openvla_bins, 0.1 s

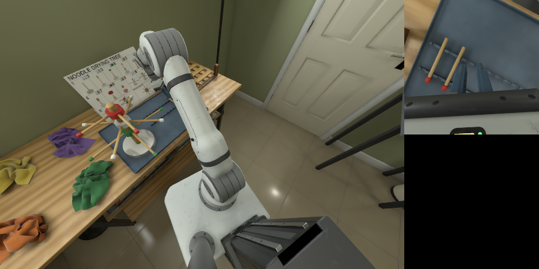R -197 -238 809, 36 56 75, -16 82 -54, 16. Base. Camera 673, 0 -55 -84

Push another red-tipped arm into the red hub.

131 127 143 128 143 151 38 128 128 128
